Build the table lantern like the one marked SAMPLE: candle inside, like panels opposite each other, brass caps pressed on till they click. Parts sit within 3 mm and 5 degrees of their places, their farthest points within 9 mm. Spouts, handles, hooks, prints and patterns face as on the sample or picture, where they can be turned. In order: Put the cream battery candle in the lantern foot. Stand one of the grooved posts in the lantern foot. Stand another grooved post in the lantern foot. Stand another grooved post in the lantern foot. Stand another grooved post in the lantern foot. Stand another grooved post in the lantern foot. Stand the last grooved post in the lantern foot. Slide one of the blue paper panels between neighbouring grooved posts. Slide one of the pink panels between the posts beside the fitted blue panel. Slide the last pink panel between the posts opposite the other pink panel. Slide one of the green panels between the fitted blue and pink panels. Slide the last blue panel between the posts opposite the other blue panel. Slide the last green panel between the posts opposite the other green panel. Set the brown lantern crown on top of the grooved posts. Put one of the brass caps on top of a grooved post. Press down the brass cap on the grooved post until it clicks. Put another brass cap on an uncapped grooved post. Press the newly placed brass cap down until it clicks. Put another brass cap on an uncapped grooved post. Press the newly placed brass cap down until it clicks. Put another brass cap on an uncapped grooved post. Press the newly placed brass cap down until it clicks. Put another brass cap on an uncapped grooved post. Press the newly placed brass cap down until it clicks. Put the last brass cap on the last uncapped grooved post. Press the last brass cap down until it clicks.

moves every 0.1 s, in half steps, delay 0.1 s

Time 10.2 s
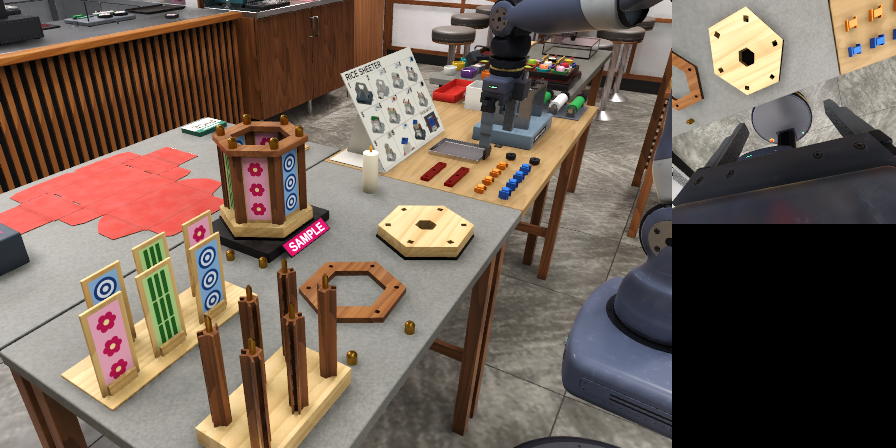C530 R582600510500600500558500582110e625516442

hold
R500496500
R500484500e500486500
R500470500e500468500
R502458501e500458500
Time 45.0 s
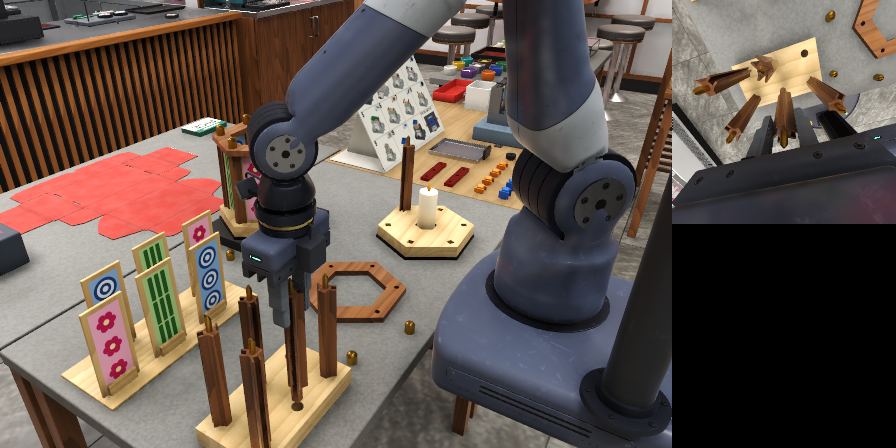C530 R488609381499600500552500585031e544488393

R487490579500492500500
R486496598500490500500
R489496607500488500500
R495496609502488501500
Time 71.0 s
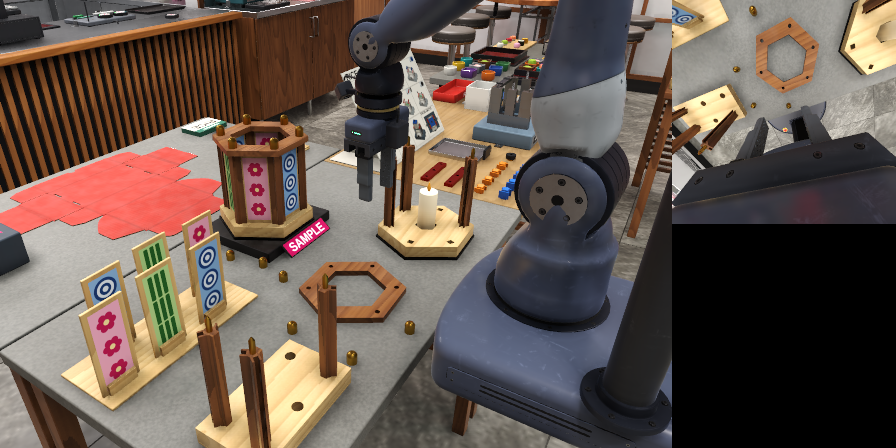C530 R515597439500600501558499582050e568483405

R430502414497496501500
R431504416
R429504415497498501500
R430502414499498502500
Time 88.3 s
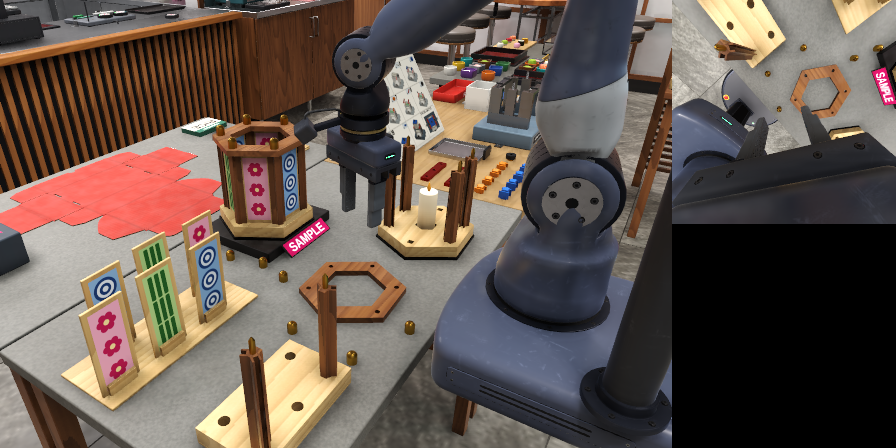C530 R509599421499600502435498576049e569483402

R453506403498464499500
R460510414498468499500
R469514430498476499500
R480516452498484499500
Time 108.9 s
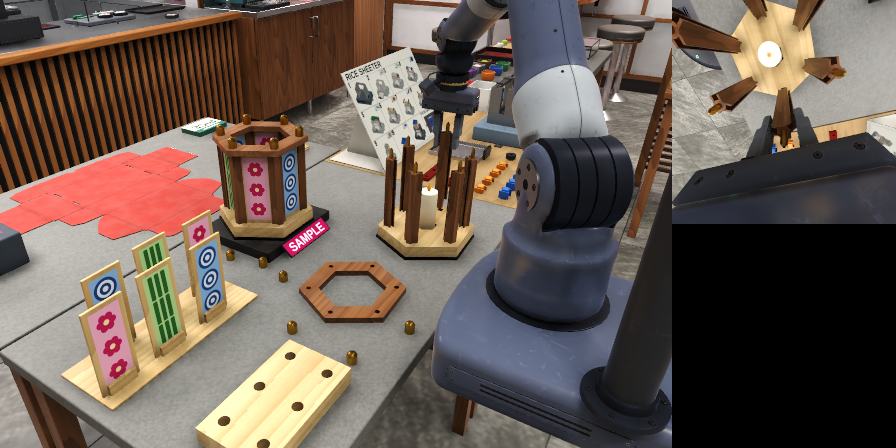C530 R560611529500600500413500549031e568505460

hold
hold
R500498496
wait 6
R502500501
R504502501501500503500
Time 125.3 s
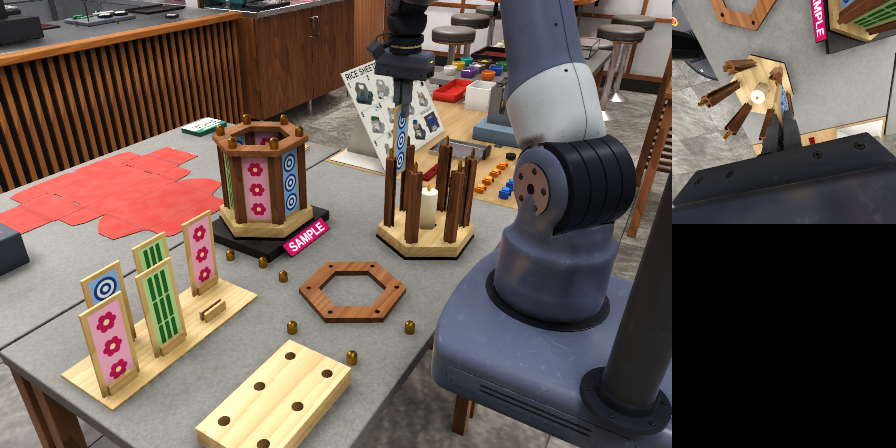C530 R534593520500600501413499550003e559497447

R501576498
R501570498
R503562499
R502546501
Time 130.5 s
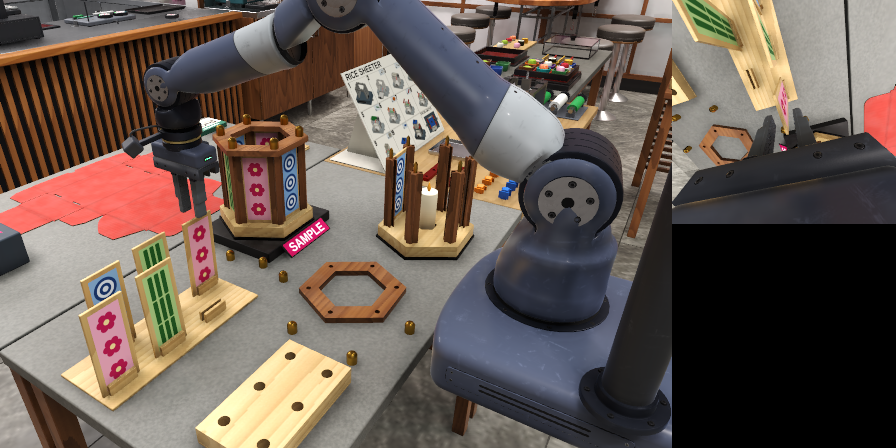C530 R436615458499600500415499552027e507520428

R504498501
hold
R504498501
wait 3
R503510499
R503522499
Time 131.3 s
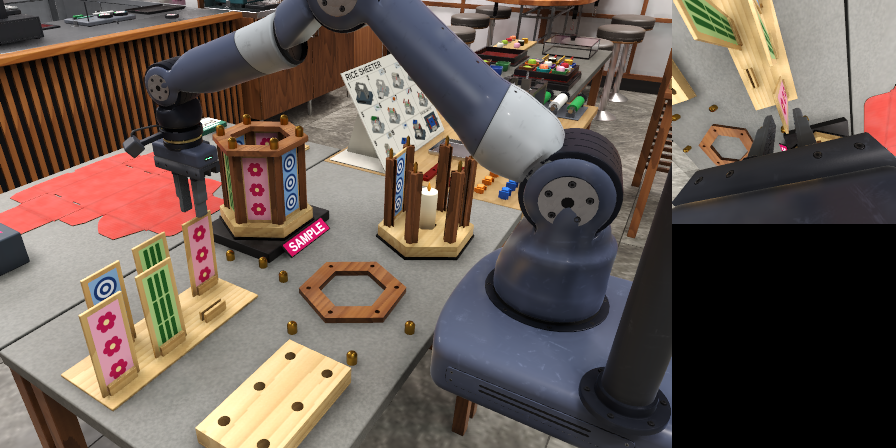C530 R436615458499600500415499552027e507520429

R503534499
R503536499
R503528499
R503516499
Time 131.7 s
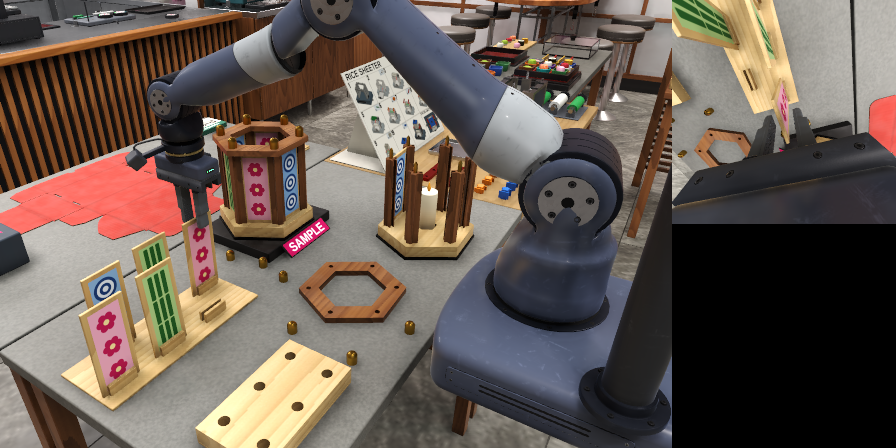C530 R436622458499600500415499552027e505523429

R502506501
hold
R502498501
R502498501500502500472
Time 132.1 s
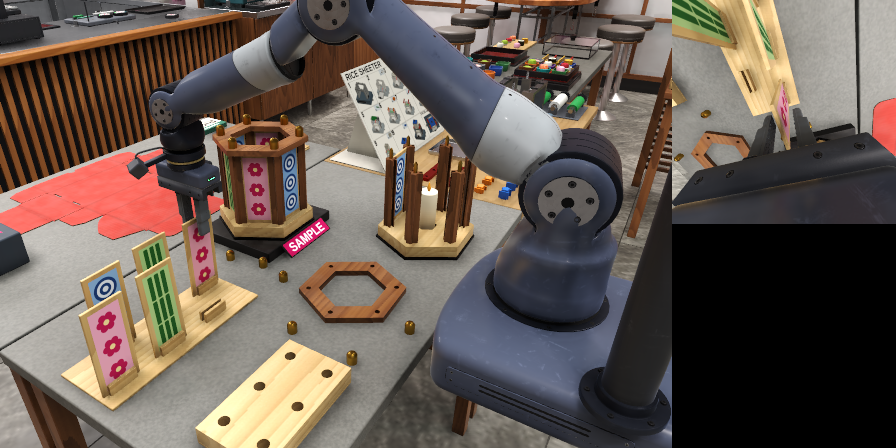C530 R436625458499600500415499552027e505524429

hold
R503498499
hold
hold
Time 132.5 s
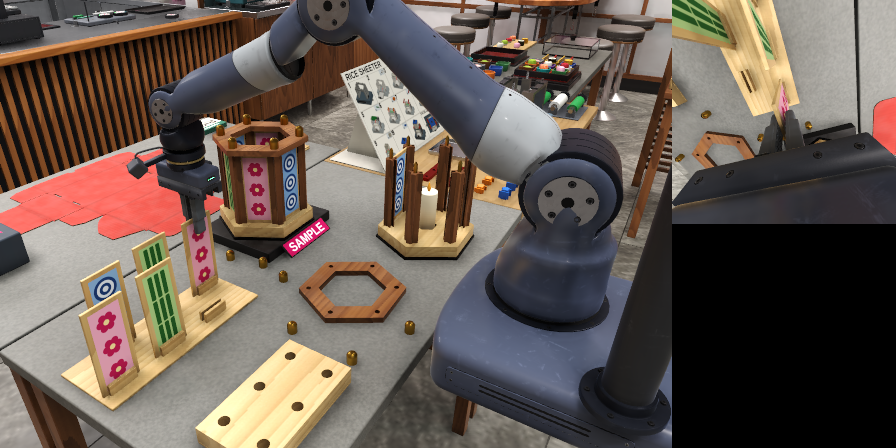C530 R436625458499600500415499553004e505524429

hold
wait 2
R502484501
R504464501
R509436505500504500500
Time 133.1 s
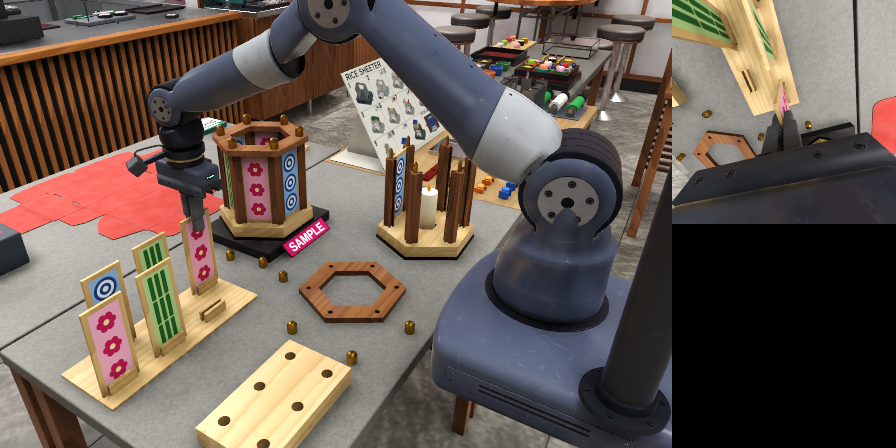C530 R436622458499600500415499553003e505523429

R518416515500508500500
R538418534500514500500
R560432551500518500500
R573448562500522500500
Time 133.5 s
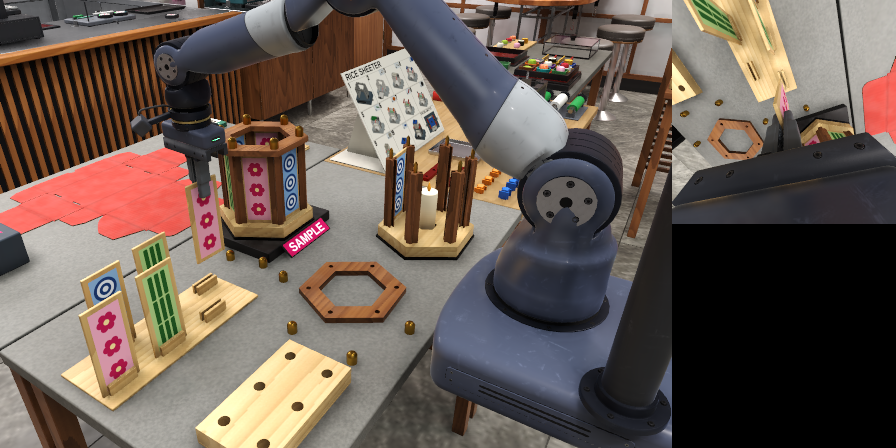C530 R442607463499600501420499559003e511515429

R578458564500522500500
R582462565500522500500
R583462562501520498500
R584462560501522498500
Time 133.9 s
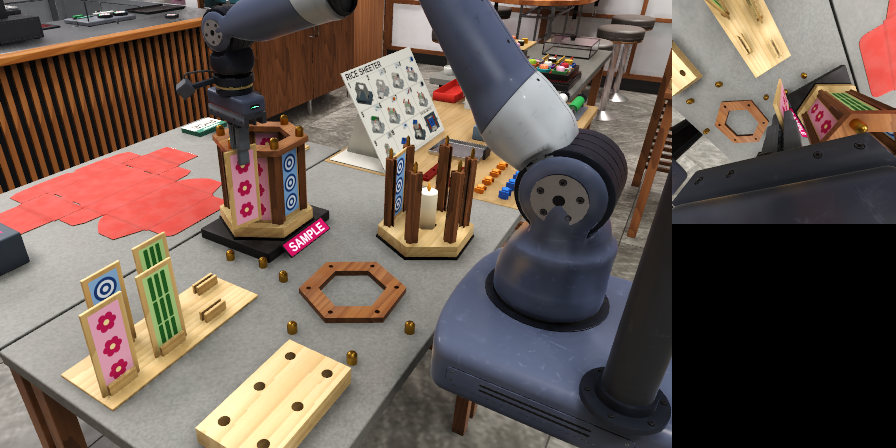C530 R459597477499600500430499572003e523507433

R584462560500522500500
R586462561500522500500
R585464558500520500500
R586464554500520500500
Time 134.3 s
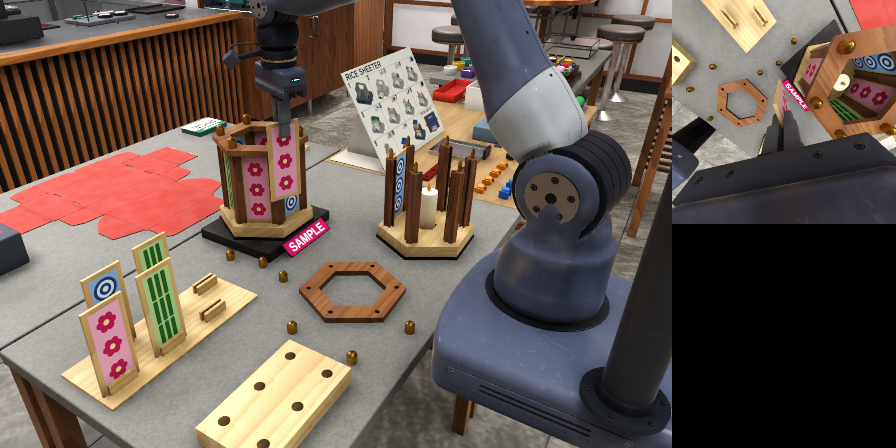C530 R477589490499600501443499582003e534501436

R588462555500522500500
R589460553501522498500
R589462553501522498500
R592462552500522500500
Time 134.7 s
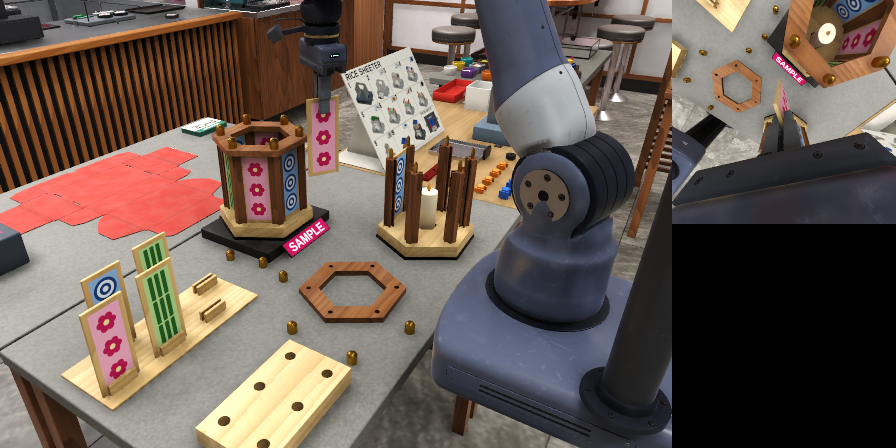C530 R496581502499600501457499590003e544497438

R590464549500522500500
R591466548500522500500
R596468547500522500500
R596470547500520500500
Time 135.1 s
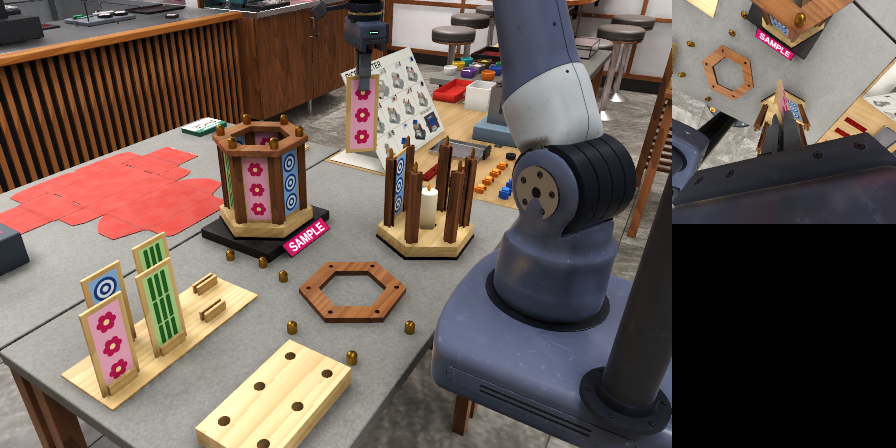C530 R515574513499600500473499596003e553495440

R594472544501520498500
R597478543501522498500
R596484541500522500500
R585492535500518500500
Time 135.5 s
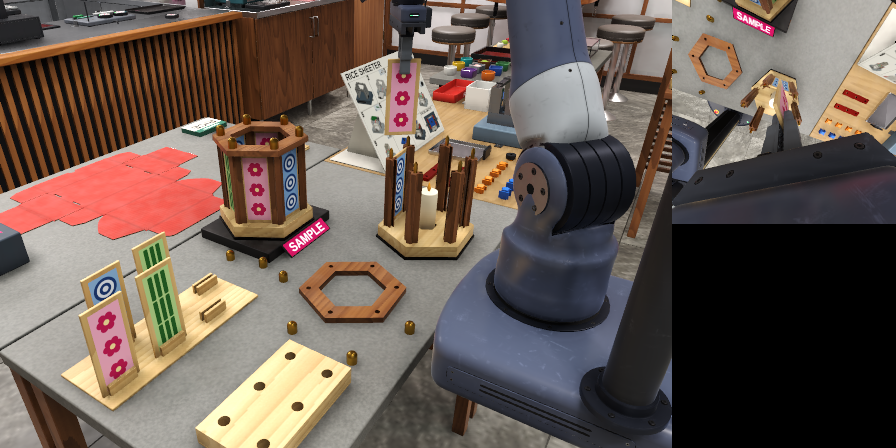C530 R536569523499600500488499599003e561494443

R572498530500516500500
R545508517501510498500
R524514509
R508512501
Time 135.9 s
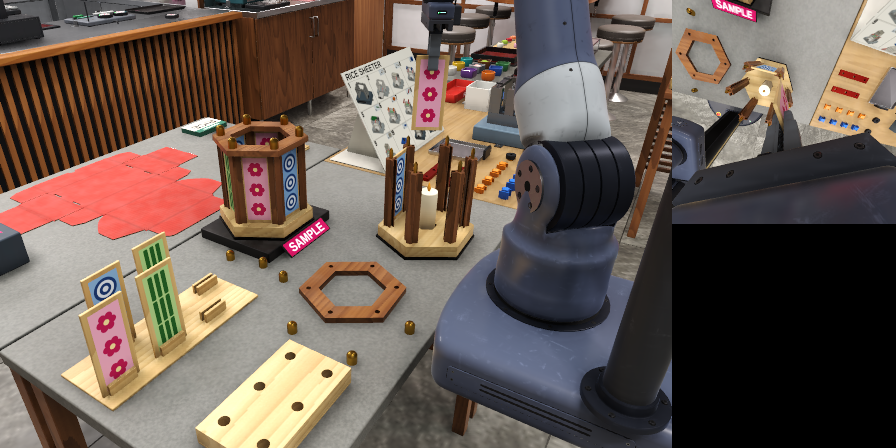C530 R549569529499600500498500600003e566496447

R503508499
hold
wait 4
R499500497
hold
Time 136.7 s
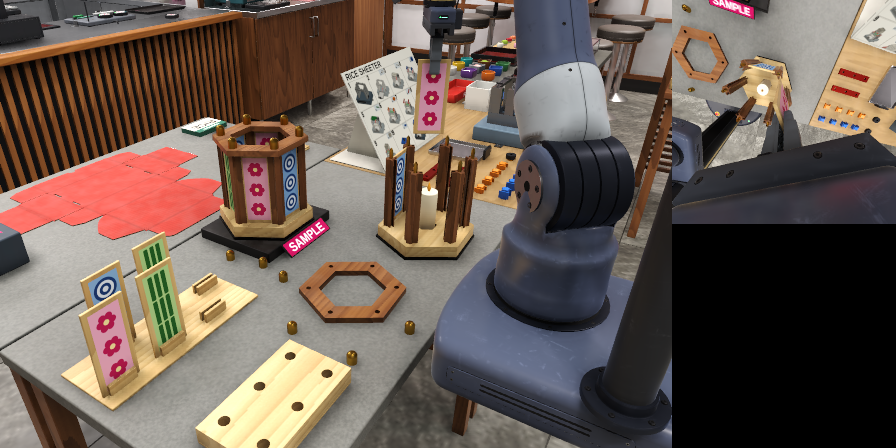C530 R550571529499600501498499600003e566496447

R499500497
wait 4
R501498498
hold
hold
hold
R501508498500502500500
R503518499
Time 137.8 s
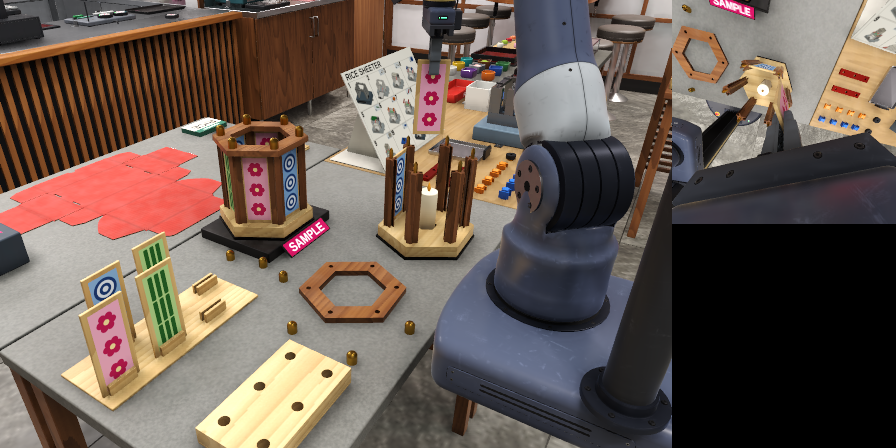C530 R550571529499600501498499600003e566496447

R503524499
R501524498
R501520498
R501516498
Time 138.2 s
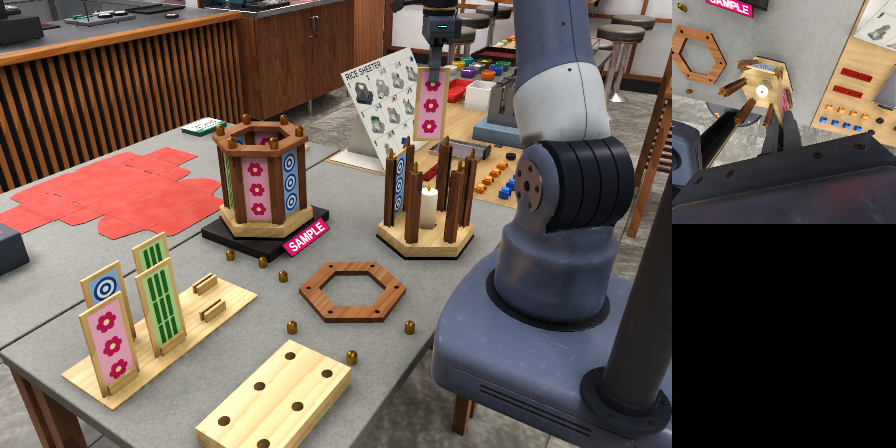C530 R550576529499600501499499600003e566496448

R501510498
R501506498
R501502498
hold
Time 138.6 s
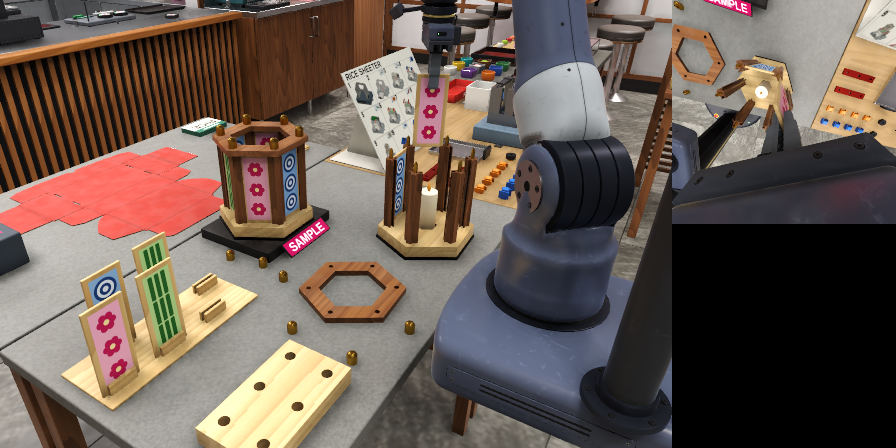C530 R550579529499600501499499600003e566497449

hold
hold
R501512498
R501530498
R500552500
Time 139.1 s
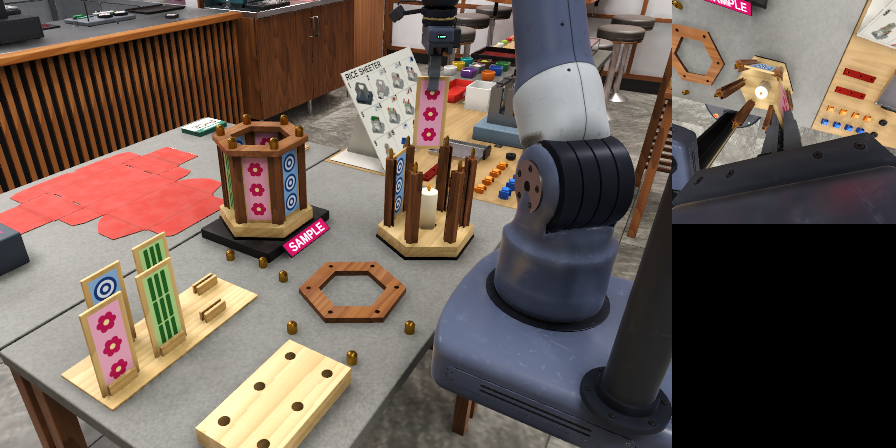C530 R550581529500600501499499600003e566497449

R500568500
R500576500502500501500
R501574498
R501578498
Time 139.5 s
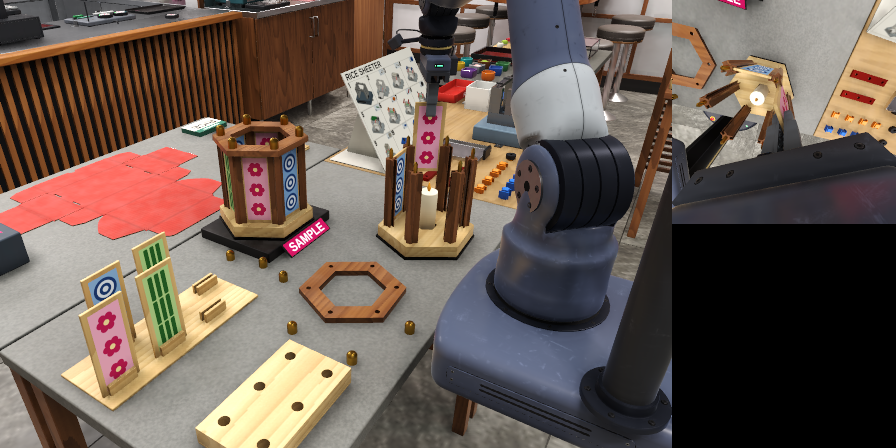C530 R550596529499600501499499600003e565500453

R500574500
R498570499
R499562497
R501546498
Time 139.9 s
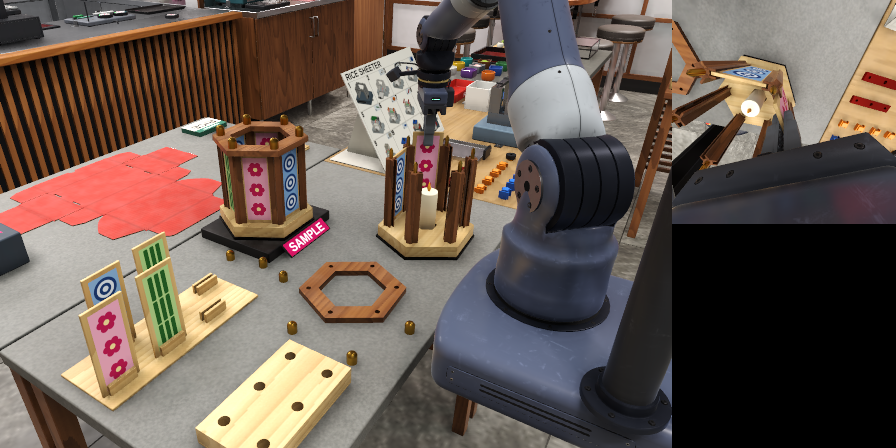C530 R550612529499600501499499600003e564505459

R501530498
R501518498
R500510500
R500504500
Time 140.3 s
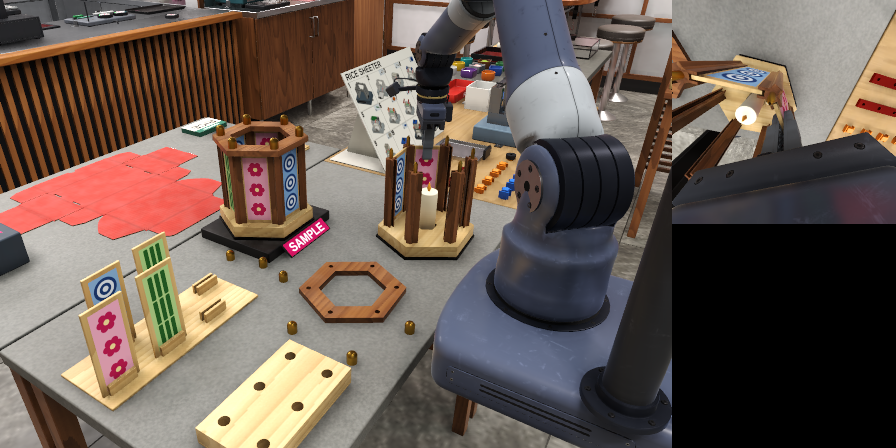C530 R550618529499600501499499600003e563508462

hold
hold
R501502498501500503500
R501500498501500503514
hold
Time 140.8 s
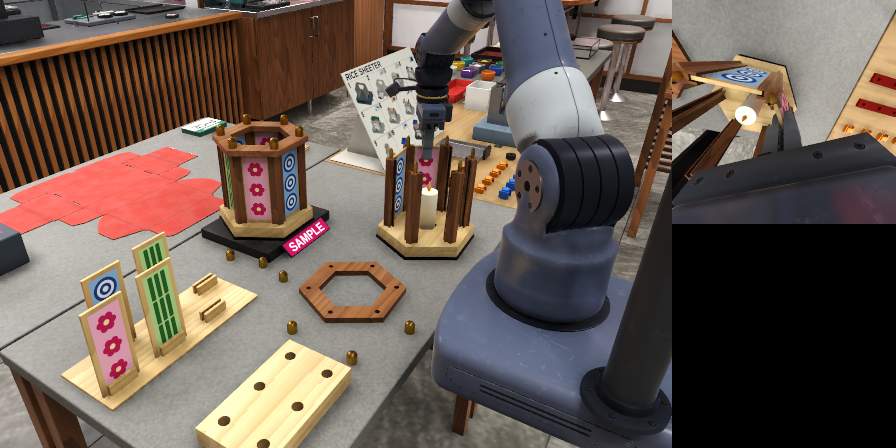C530 R550618529499600501499499600003e563508463

hold
hold
hold
hold
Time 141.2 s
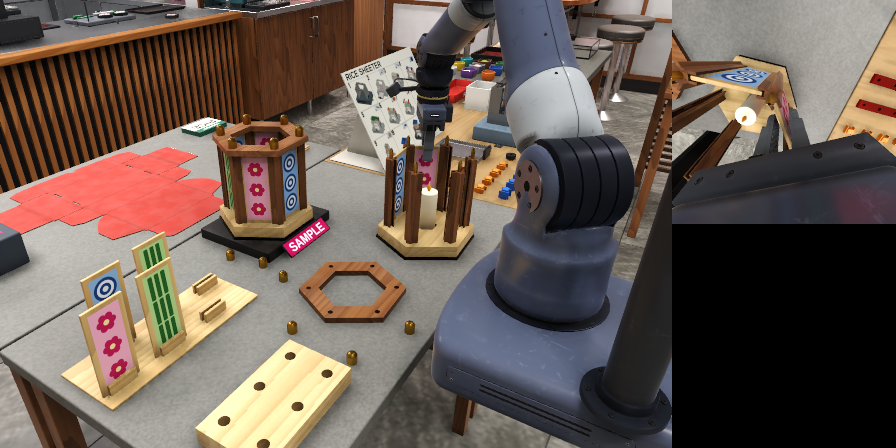C530 R550618529498600501499499600017e563508463

R501480498
R501460498
R498434495500506500500
R491422490500512500510
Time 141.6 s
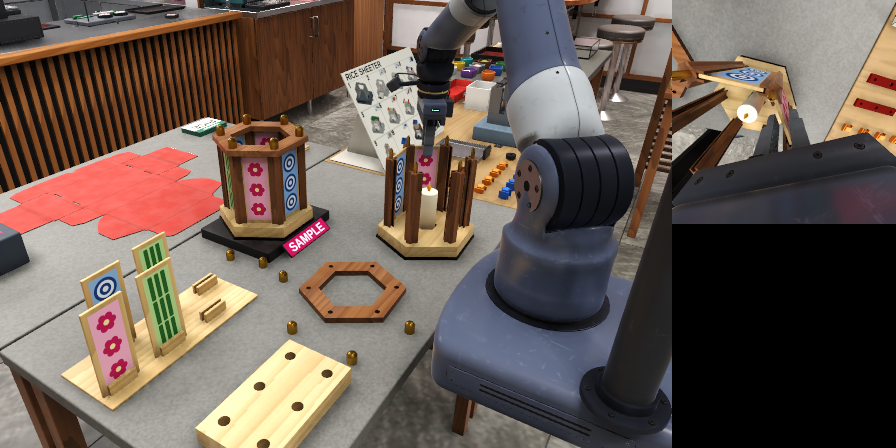C530 R550614529498600502499498600017e564506461

R475434476500516500500
R459462456498520499500
R440484439498528499500
R430496426500534500500
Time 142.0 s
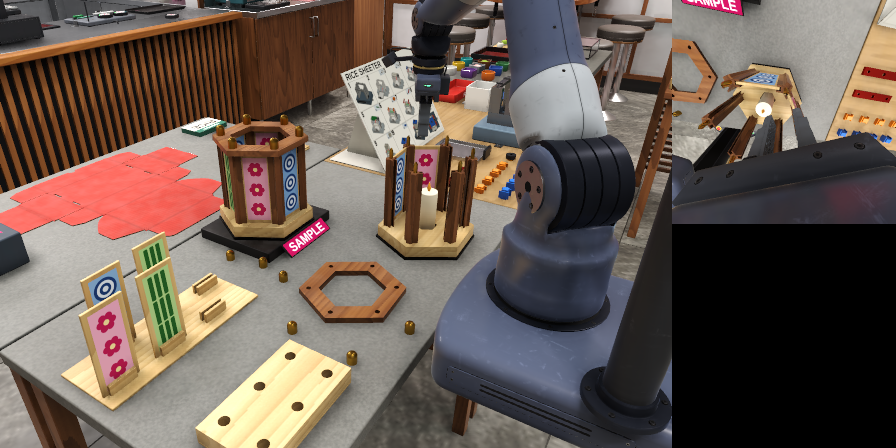C530 R545601524499600501511499599027e563500452

R424500420500536500500
R424500420500536500500
R422502419499536502500
R423504421499536502500
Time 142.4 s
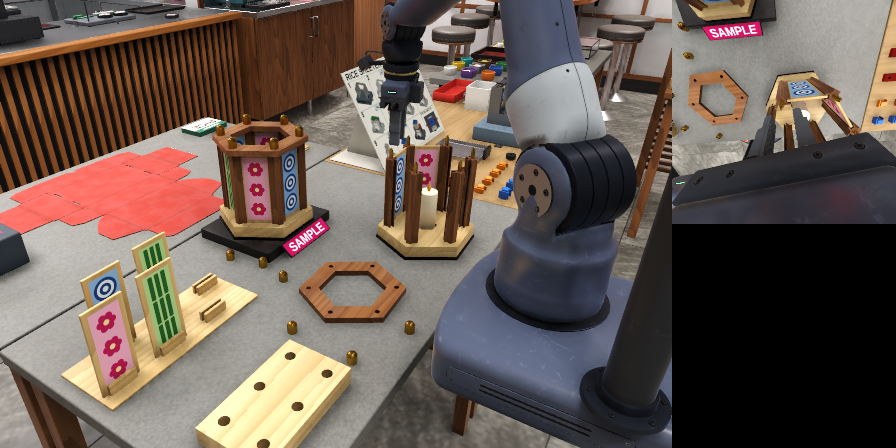C530 R528601507499600502536499593027e557495442

R424506420497536501500
R424506420497536501500
R423506421500536500500
R425506422500534500500
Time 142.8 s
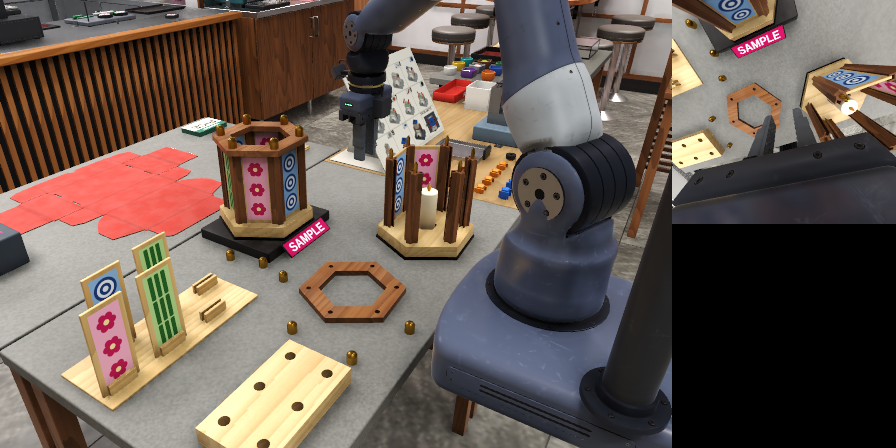C530 R512602490499600501560500580027e551493434

R423508421499534502500
R425506422499536502500
R425508422499536502500
R425508422499536502500
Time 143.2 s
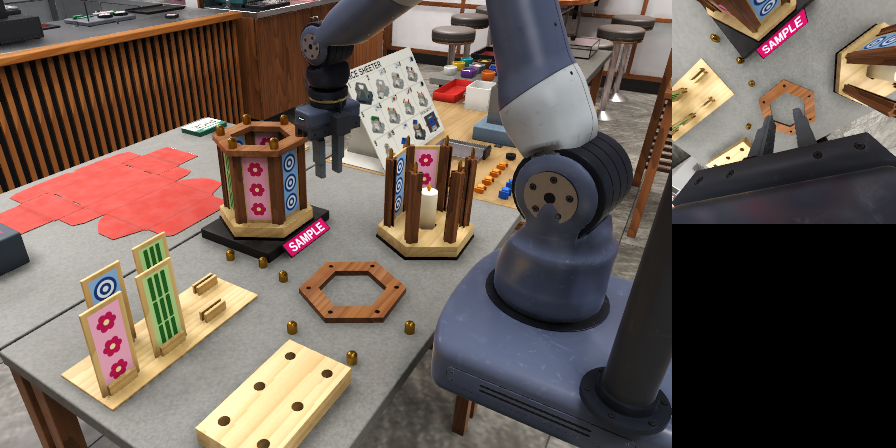C530 R494604473499600502579499562027e544492428

R423506421499536502500
R424506424499536502500
R423508421497536501500
R427506423498534499500
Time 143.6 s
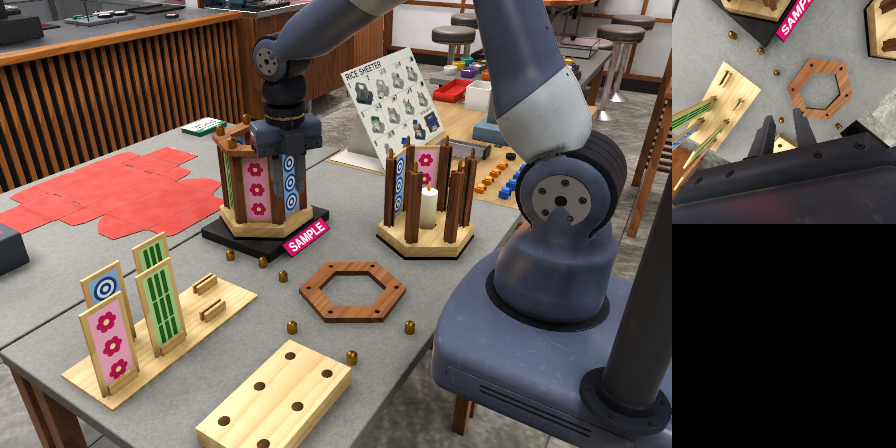C530 R478606455499600502592500539027e536494422

R427506423500536500500
R425508422499536502500
R424508424499536502500
R424506424499536502500
